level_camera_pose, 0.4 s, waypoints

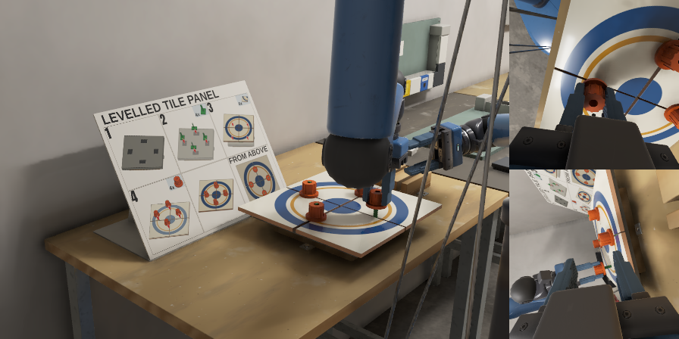R 349 458 1327, -92 18 -36, 17 98 6, 52. L 243 477 1150, 0 100 0, -85 0 52, 28. Base. Camera 579, 0 34 94, 100 0 0
R587615582408518464517598506052 L561619537500600500415500552028 B500500500

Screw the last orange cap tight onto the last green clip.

L561621538500600500415500553000 B501501500
